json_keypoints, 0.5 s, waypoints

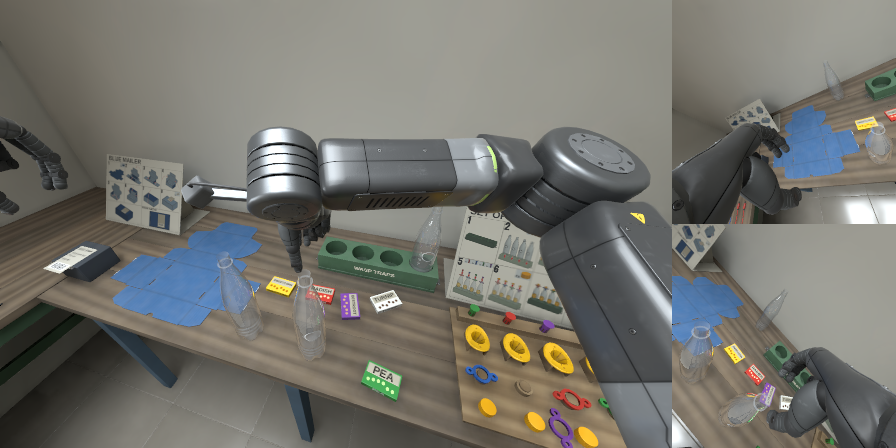R 396 67 351, 0 0 -100, 100 0 0, 49, tips 15 15 125, 23 79 125, 6 79 125, -10 40 66, -21 39 59. L 380 438 481, 0 0 -100, -100 -9 0, 52, tips 15 -13 124, 24 -80 125, 6 -80 125, -10 -40 66, -22 -38 59. Base. Head 0 36. Camera 82 3 645, 81 0 -59, 0 -100 0
{"right": {"points": [396.3, 67.6, 471.2, 361.8, 67.4, 351.1, 431.1, 67.3, 351.3], "thumb": [15.2, 14.7, 124.5], "index": [23.5, 78.8, 125.4], "middle": [6.4, 79.2, 125.3], "ring": [-10.0, 40.4, 66.3], "little": [-21.1, 39.1, 59.5]}, "left": {"points": [380.7, 438.4, 601.5, 344.4, 435.2, 481.6, 416.0, 441.5, 481.3], "thumb": [14.9, -13.2, 124.5], "index": [24.2, -79.7, 125.0], "middle": [6.2, -80.4, 125.3], "ring": [-9.8, -39.9, 65.8], "little": [-21.6, -38.4, 59.4]}, "base": [0.0, 0.0, 0.000], "head": [0.002, 0.627]}

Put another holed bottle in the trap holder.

{"right": {"points": [400.6, 66.1, 450.9, 366.0, 65.7, 330.9, 435.6, 65.6, 331.0], "thumb": [15.3, 14.6, 124.5], "index": [23.7, 78.3, 125.6], "middle": [6.2, 78.9, 125.4], "ring": [-10.1, 40.7, 66.4], "little": [-21.4, 39.0, 58.9]}, "left": {"points": [380.5, 439.7, 601.1, 344.3, 436.5, 481.3, 415.7, 442.9, 481.0], "thumb": [14.9, -13.3, 124.5], "index": [24.2, -79.8, 125.0], "middle": [6.1, -80.6, 125.3], "ring": [-9.8, -39.8, 65.8], "little": [-21.4, -38.5, 59.5]}, "head": [0.004, 0.629]}
